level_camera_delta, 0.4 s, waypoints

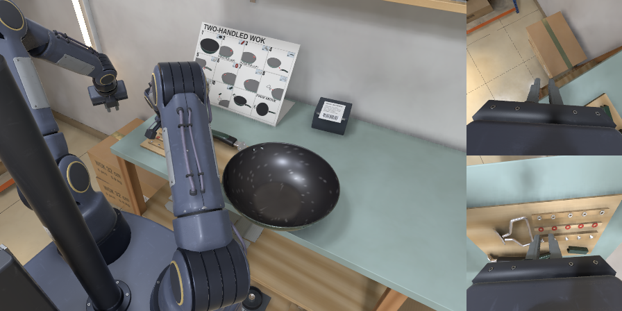R -166 697 844, 16 95 27, -86 -1 51, 17. L -420 643 959, -19 88 44, 91 0 41, 16. Base. Camera 746, 0 67 74, 100 0 0

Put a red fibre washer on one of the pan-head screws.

R507510501 L500500500500500500500 B500500500
